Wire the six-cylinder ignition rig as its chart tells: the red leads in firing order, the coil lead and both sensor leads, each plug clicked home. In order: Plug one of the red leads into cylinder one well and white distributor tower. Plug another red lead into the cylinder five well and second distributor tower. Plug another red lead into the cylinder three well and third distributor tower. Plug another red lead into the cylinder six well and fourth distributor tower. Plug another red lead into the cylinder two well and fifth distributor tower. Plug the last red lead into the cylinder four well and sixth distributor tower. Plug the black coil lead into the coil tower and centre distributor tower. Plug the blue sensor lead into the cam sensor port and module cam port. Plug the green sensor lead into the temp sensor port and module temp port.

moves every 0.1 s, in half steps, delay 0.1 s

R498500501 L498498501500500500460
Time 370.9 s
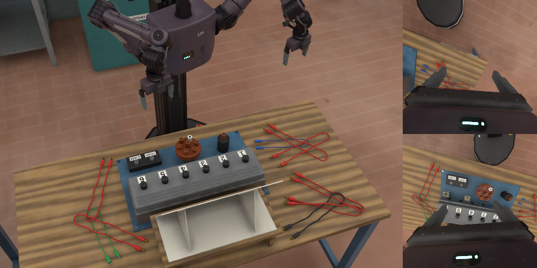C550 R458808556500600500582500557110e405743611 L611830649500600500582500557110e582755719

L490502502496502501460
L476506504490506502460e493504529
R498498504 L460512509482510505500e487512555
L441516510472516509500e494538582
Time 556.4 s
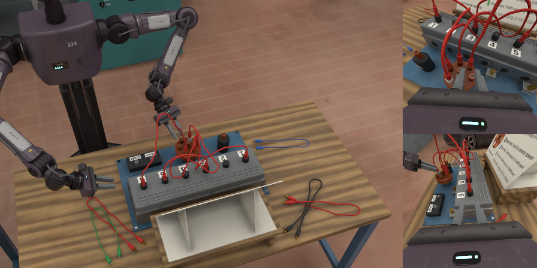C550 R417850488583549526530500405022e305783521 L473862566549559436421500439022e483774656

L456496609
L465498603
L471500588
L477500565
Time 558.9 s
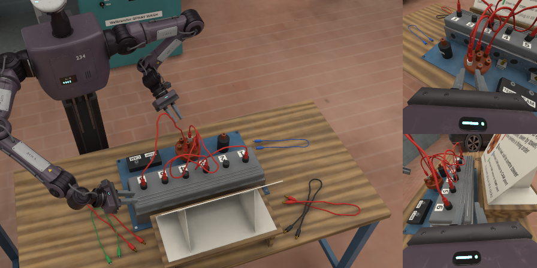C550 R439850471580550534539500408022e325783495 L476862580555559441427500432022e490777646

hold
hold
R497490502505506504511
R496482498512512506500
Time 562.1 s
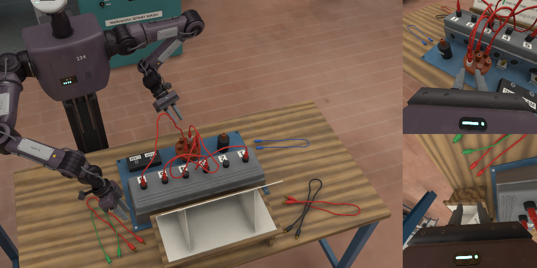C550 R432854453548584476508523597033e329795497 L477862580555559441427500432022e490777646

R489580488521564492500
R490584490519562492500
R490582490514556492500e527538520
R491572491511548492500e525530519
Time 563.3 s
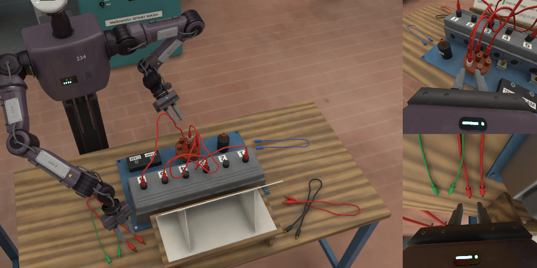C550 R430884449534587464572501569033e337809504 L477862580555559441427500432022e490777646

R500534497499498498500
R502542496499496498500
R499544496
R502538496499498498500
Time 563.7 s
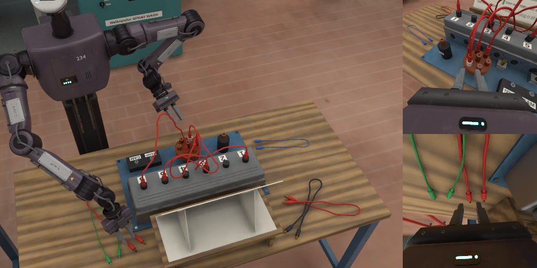C550 R431893447536586464571500571029e341812507 L477862580555559441427500432022e490777646

R500530497
R498524501
R497514502
R498506501
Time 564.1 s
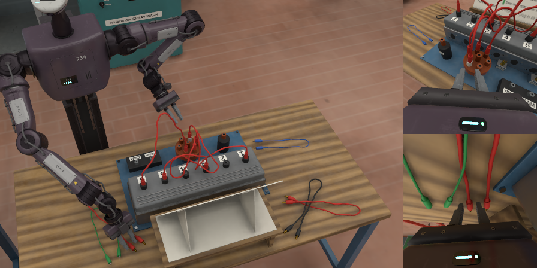C550 R431899447536586464570500571029e344813509 L477862580555559441427500432022e490777646

hold
hold
R497498502
R497498502500500500470
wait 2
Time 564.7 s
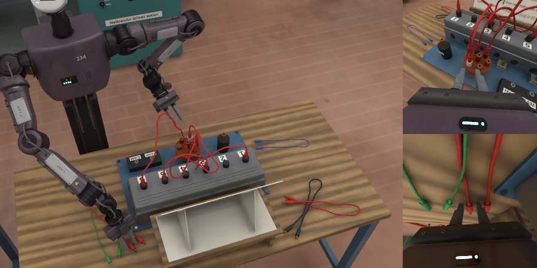C550 R431899447536586464570500571024e345813509 L477862580555559441427500432022e490777646

hold
hold
hold
hold
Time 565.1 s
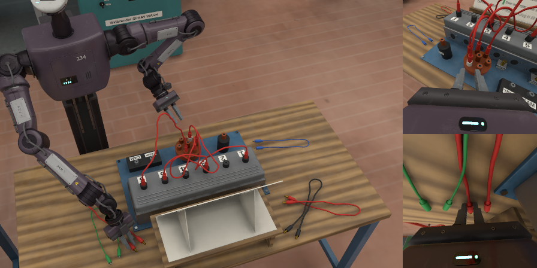C550 R432899447536586464570500571014e345813509 L477862580555559441427500432022e490777646

hold
R497488502 L488496511500506500523
R497478502 L480496521500510500500
R494474502 L481496525501512502500e504476488
R494474502499498498500 L480496524500512503500e507474483
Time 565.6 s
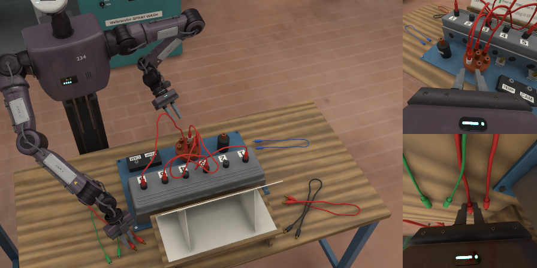C550 R431896447536586464570500571014e342813508 L474861583551559437423500437029e490774645

R496476501499496498500 L479498522500514503500
R496476501500496500500 L479496519498512501500
R497476502498496501500 L479496522500512500500
R492460503493490500500 L464494540502522503500
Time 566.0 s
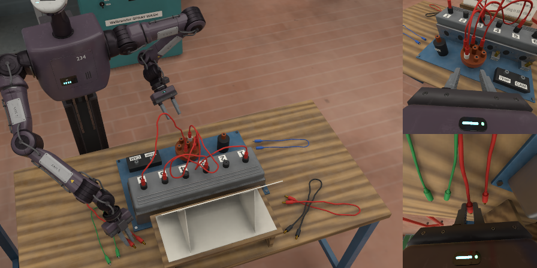C550 R431890447538585464567501574014e339811506 L469861589542560432416498446045e491770643

R487434506487476499500e453476474 L441490563502538506500e501460487
R477418509481462501500 L423492576499550506500e499464496
R469416512475450503500 L416496576497558507500e498476494
R469418515470442502500 L416506568496562508500
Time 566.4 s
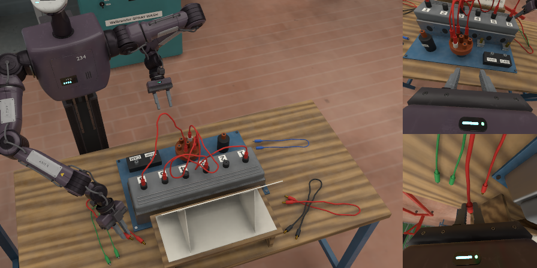C550 R427875449547581463546513588014e324805500 L455860603515561422403494477045e491764641

R470418513468440503500 L417516556496562508500
R470418513466440504500 L421526533493562507500
R469418515465440502500 L426536513489562508500
R466418514462442502500 L433544484486560508500
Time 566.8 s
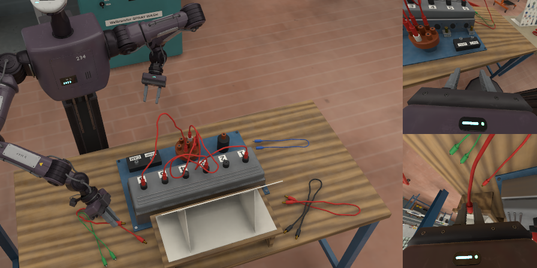C550 R420855452562572469498541591014e307796498 L436866610469555422405488529045e491765641

R468416513461444503500e440450501 L439550458485554506500
R469416515461444503500 L444550434486546505500
R467418516460444501500 L450546415488538501500
R464418515458446500500 L457538401493530497500
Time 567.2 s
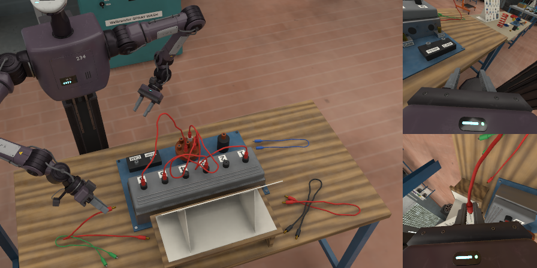C550 R414839455572565475466563570014e294786499 L426876598446546430418490556045e491771643

R464416515457446501500 L459526392497524495500
R465416517457446501500 L458514391500516490500
R467414516456448499500 L458504391504512488500
R467414516454448498500 L458496391507508485500
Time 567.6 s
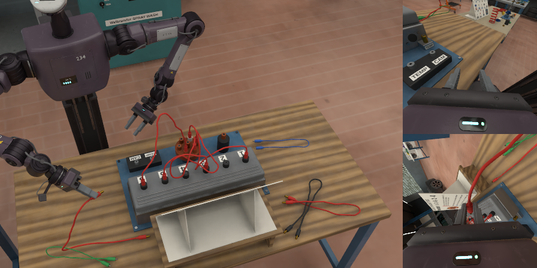C550 R405818458580558487445581520014e283779503 L416880570440550438427495568045e490781645

R468414517454448498500 L459490392509504484500
R468414517455450495500e476466514 L458482395511500485500
R468412517454450493500 L459476397513498484500
R468412517452450494500 L465474405512496482500
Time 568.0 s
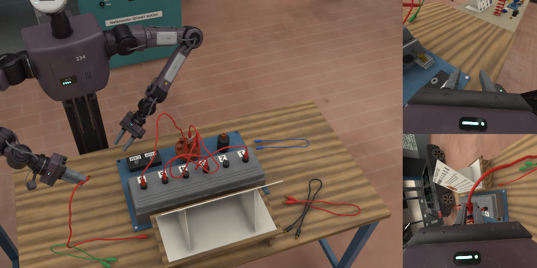C550 R399802461585553498448582476014e277772506 L408877549445561442426498568045e488799642

R470412516453450492500 L469476417511494485500
R470410516453450489500 L477482436509496489500
R468410517452452487500 L485488457507498493500
R468410520452452484500 L492492479502498496500
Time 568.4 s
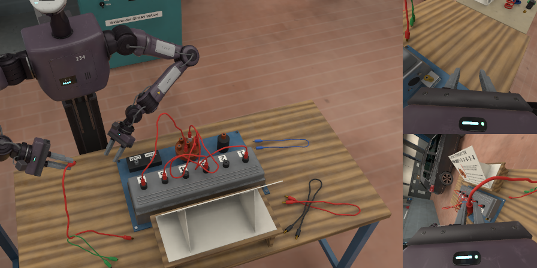C550 R392780465587547514476566429014e275766508 L402872533453569445424500565045e484814631

R468410520451452483500
R469408522452454480500
R469408519453454479500
R469412519455454478500
